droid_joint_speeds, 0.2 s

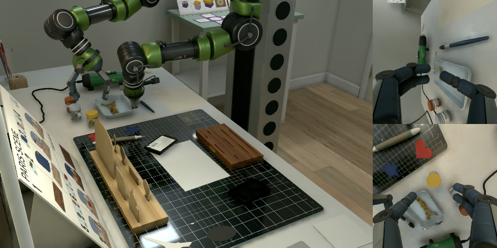R joints -23 31 57 32 -112 54, 549 33 107, 3 2 -100, 90 -44 2, 72, tips 0 -45 146, 12 44 147, -12 44 147. L joints -9 -1 89 22 -92 -93, 406 6 91, -21 -86 -46, 5 46 -89, 16, tips 0 17 129, 12 -16 131, -12 -16 131. Torso joints 702. Base. Camera 816 1213 634, -40 -78 -47, -89 46 0

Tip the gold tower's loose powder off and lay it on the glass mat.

[0.33, -0.60, 1.04, 0.29, -0.02, 0.76, 0.37, 0.000, 0.000, 0.000, 0.000, 0.000, 0.000, 0.000, 0.000, 0.000, -0.33, 0.10, 0.10, -0.54, 0.21, -0.50, 0.87, 0.000, 0.000, 0.000, 0.000, 0.000, 0.000, 0.000, 0.000, 0.000, 0.000, 0.000, 0.000, 0.00]
